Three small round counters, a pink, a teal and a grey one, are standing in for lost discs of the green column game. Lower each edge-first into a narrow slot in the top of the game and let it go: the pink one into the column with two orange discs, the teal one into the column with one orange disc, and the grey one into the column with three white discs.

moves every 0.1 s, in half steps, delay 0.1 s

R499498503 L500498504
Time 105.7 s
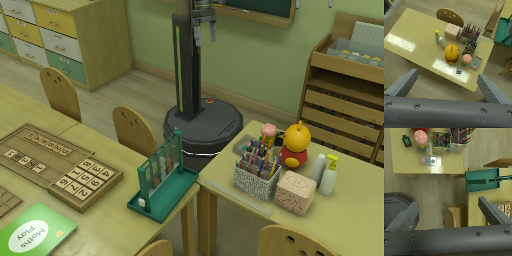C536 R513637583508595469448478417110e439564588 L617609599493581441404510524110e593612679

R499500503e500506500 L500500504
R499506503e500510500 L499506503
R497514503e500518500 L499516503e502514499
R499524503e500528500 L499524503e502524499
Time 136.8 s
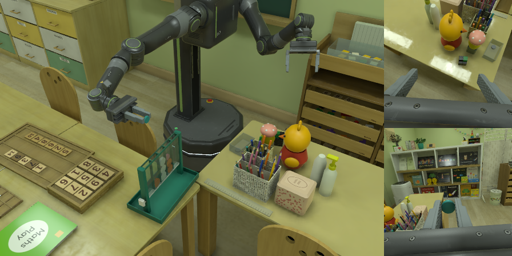C536 R460660491584500446446500416024e437645589 L617679599493581441404510524110e593682679

hold
R502496506
hold
hold
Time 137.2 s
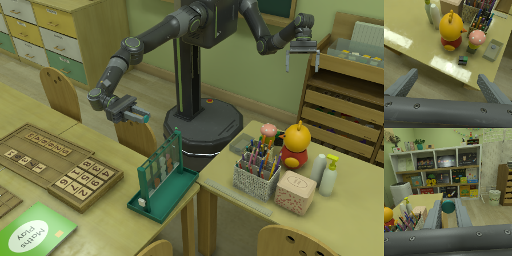C536 R460660491584500445445500416024e437644590 L617679599493581441404510524110e593682679

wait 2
R500504506e505516496 L499506503e499506498
R500516506e505530496 L499518503e499518498
R502530506e503542497 L499532503e499532498
R502540506e506550498 L501542502e497540499
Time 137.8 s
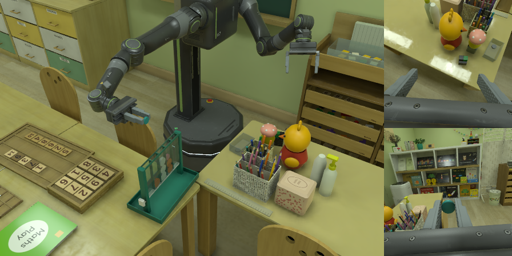C536 R460662491584500445445500416024e437647590 L617681599493581441404510524110e593684679

R500546506e507556497 L501548502e496544502
R501544508e506554498 L499548503e496542502
R500536506e504546498 L499538503e499538498
R500536506e504546498 L499536503e499538498
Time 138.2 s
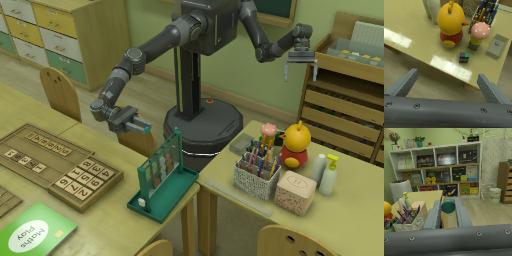C536 R460673491584500445445500416024e437657590 L617692599493581441404510525110e593694680

R500536506e504546498 L500538504e500538500
R502536506e504546498 L499538503e500538500
R502534506e504546498 L501538502e501538497
R500536506e504548498 L501540502e501540497
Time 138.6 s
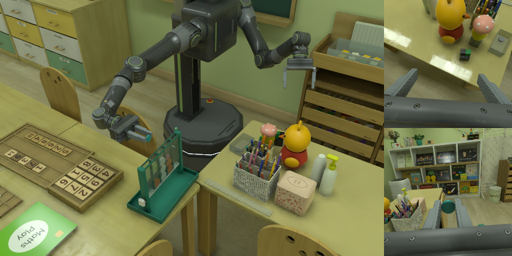C536 R460682491584500445445500416024e437666590 L617700599493581441404510524110e593703680

R500538506e504548498 L499538503e501540497
R500534506e502544499 L499534503e501538497
R502524506e500536500 L499526503e505532496
R502510506 L501514502
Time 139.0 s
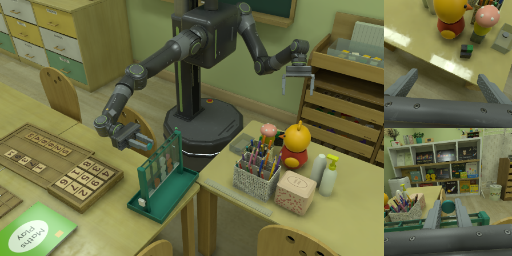C536 R460691491584500445445500416024e437675590 L617709599493581441404510524110e593712680

R501500508 L501502502
R501496508
hold
hold
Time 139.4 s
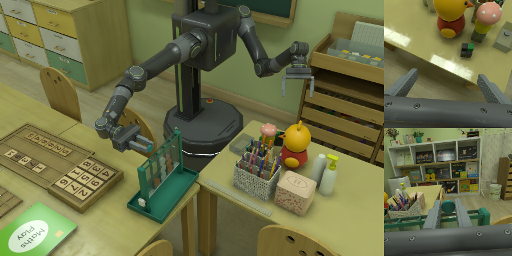C536 R460692491584500445445500416024e437677590 L617711599493581441404510524110e593714679

R502498506
R510498503
R519500499
R516506498
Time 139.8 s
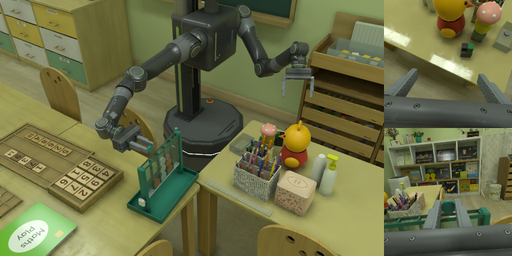C536 R461693491584500445445500416024e437677590 L617711599493581441404510524110e593714679

R511512500
R505512502499498498500
R502512506
R502510506500500500500
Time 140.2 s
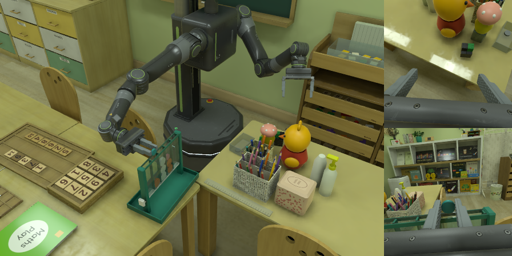C536 R463695490584500446446500416024e439681588 L617711599493581441404510524110e593715679

R500506506
R500502506
R500500506
hold
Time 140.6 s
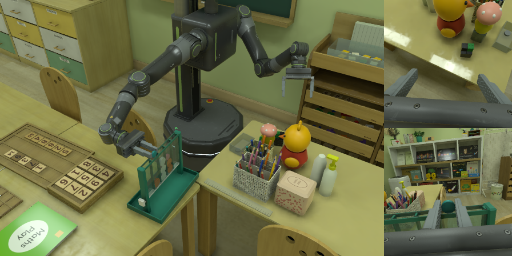C536 R464697490584500446446500416024e440682588 L617711599493581441404510524110e593715679

hold
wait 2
R501496508
R502496510
hold
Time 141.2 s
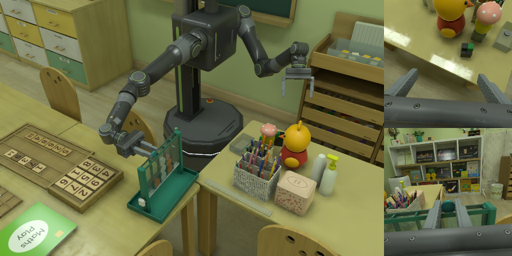C536 R464698490584500446446500416024e439682588 L617711599493581441404510524110e593715679

hold
hold
R502496506500500500516
hold
hold
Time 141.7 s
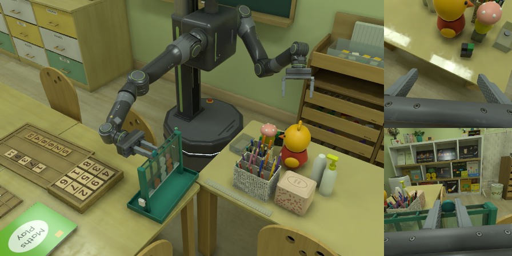C536 R464697490584500446446500416024e439681589 L617711599493581441404510524110e593715679

hold
hold
hold
hold
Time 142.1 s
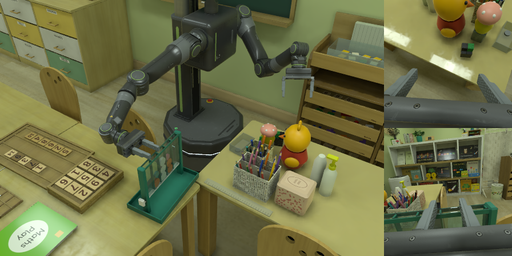C536 R464697490584500446446500416040e439681589 L617711599493581441404510524110e593715679

hold
R500494506 L499496503
R500486506e502496499 L499488503e499488498
R500472504e504482498 L499474503e499474498
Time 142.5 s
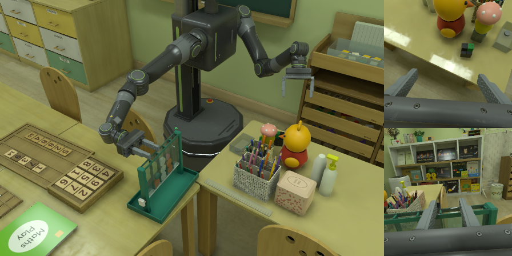C536 R464697491584500446446500416040e438681589 L617711599493581441404510524110e593714679

R500458506e504468498 L501460502e502462499
R500450506e500458500 L502450504e504454498
R500448506e500456500 L499448503e503452497
R502452506e502462499 L499454503e501456497
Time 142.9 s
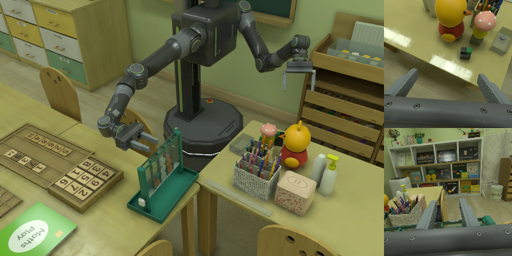C536 R464688490584500446446500416040e438673589 L617702599493581441404510524110e594707679

R502456506e502466499 L499460503e499460498
R500458506e502468499 L501460502e499460498
R500462506e504470498 L499462503e497462499
R500462506e504470498 L499464503e497462499
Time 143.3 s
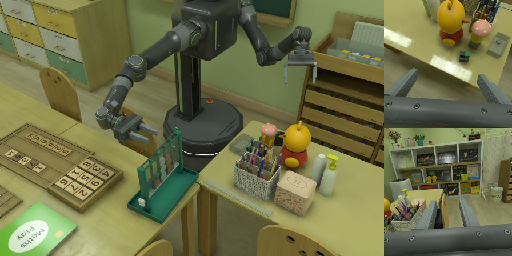C536 R464679490584500446446500416040e438664589 L617692599493581441404510524110e594698679

R500458506e504468498 L499462503e499460498
R500456506e504466498 L499460503e499458498
R500456506e504466498 L501458502e499458498
R500460506e504468498 L501460502e499458498
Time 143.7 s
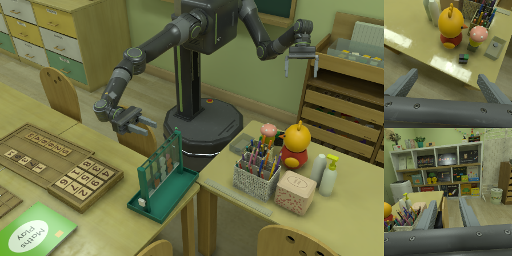C536 R464670490584500446446500416040e438655589 L617684599493581441404510524110e594689679

R502468506e507476497 L499468503e496464502
R502480506e507488497 L499482503e494476502
hold
hold
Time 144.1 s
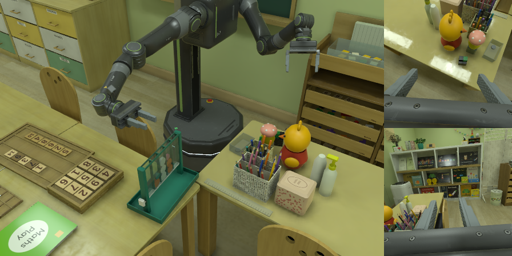C536 R464665490584500446446500416040e438649589 L617679599493581441404510524110e593682679

hold
hold
R507496508500498500500
R515500509502496504500
R531506513506490509500
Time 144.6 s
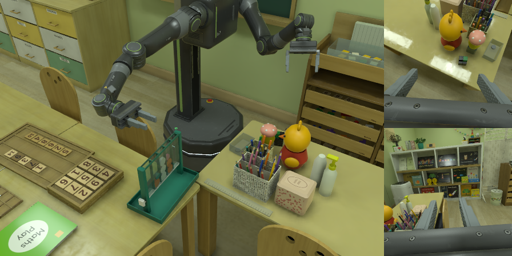C536 R464665490584500446446500416040e439649589 L617679599493581441404510524110e593682679

R548510517507484512500
R560516525509480516500
R565522532511476521500
R563526537510474524500
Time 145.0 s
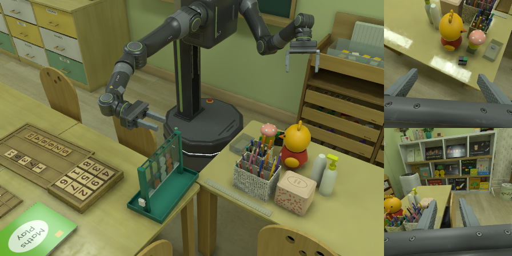C536 R474669493589510456456501410040e440648588 L617679599493581441404510524110e593682679

R562528542508474525500
R560532542508474525500
R557532544508474525500
R556534547505474524500
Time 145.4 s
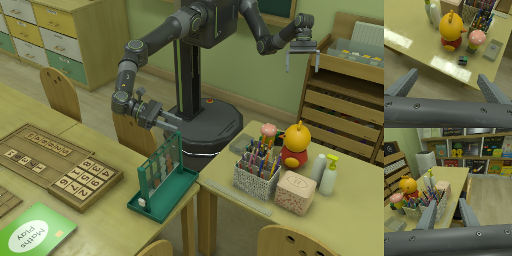C536 R488676501592530476475500403040e441646586 L617679599493581441404510524110e593682679

R554534549503472524500
R554536549502472525500
R553536550500472526500
R551538551499472524500
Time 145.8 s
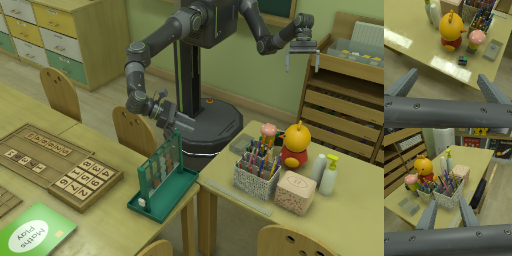C536 R500684510588548496495501400040e444648585 L617679599493581441404510524110e593682679

R549538551496472523500
R549540551494472522500
R548540550492472523485
R546540550492472523500
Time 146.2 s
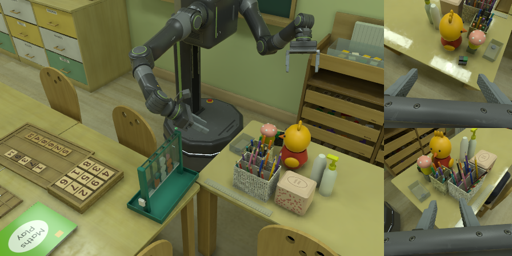C536 R512694520577563513517499401040e447652583 L617679599493581441404510524110e593682679

R546540550489472522500
R546542550489472520500
R544542551487472520500
R544544549486472519500
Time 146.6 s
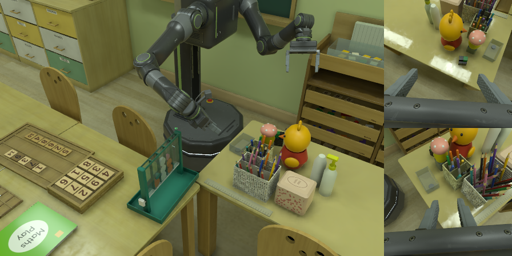C536 R523704531561576522538496408026e452660582 L617679599493581441404510524110e593682679

R544544549483474518500
R544548551483474518500
R544548551482474520500
R547552552480474521500
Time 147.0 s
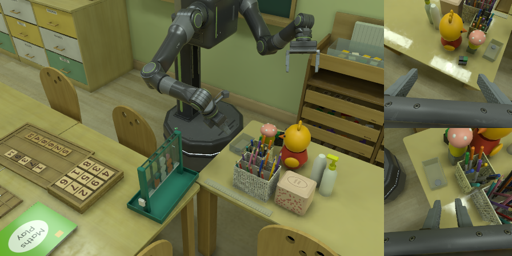C536 R533714542545586524557493418025e458671583 L617679599493581441404510524110e593682679

R548556554480476519500
R548562554480480521500
R545564553479484523500
R542564550478490526500
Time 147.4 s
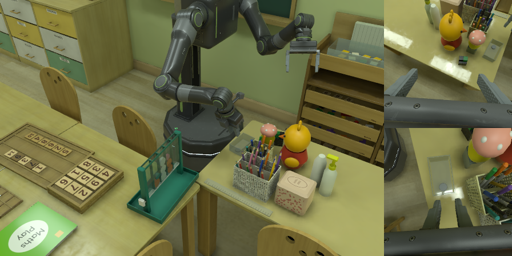C536 R543727553527595516572492431025e471688587 L617679599493581441404510524110e593682679

R531560544479498528500
R518548529485502526500
R507534517489504520500
R499520509493504514500
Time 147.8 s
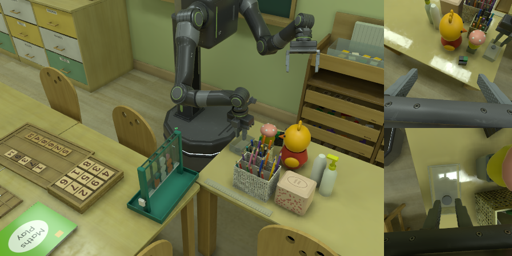C536 R551741562507600503576497435025e487704599 L617679599493581441404510524110e593682679

R497508503
hold
hold
hold
